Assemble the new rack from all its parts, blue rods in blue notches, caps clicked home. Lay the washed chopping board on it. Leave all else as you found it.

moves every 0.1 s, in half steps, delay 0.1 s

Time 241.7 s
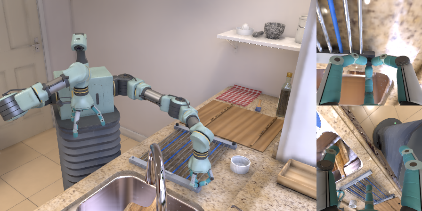C525 R425664539500600500521500598142t500418647i571541647m429541647e368627506 L548716507500600499600500496013t500514631i513494632m488492631e529658576

hold
hold
hold
hold
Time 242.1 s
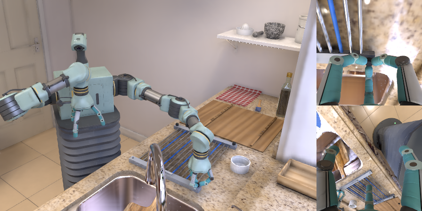C525 R425664539500600500521500598142t500418647i571541647m429541647e368627506 L548716507500600499600500496013t500514631i513494632m488492631e529658576

L498502501
L497504500503500500500
L496512501
L496520501
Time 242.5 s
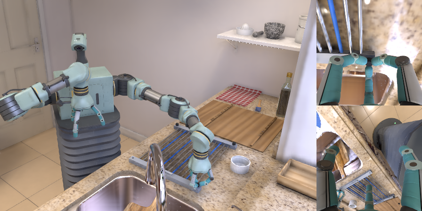C525 R425664540500600500521500598142t500418647i571541647m429541647e368627506 L548716507500600499600500497013t500514631i513494632m488492631e529658576

L496528501
L497536502
L498538501t500482486i475513476m523514477
L498534501
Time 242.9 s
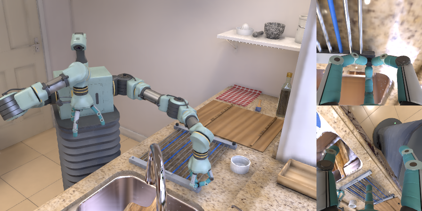C525 R424664540500600500521500598142t500418647i571541647m429541647e368627506 L548717507500600499600500497013t500514631i514494631m489492631e528658575

L498524501
L498514501
L497504502
L497498502
